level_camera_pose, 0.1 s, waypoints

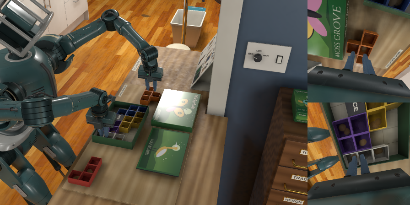R -193 946 1090, 3 99 14, 97 0 -25, 11. L 2 919 1403, 5 98 19, -97 0 25, 24. Base. Camera 992, 1 58 81, 100 -1 0
R452736523503599514597500475011 L500730601505598519403500525024 B500500500

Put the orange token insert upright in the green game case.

R452731523504599514597500475011 L500733601
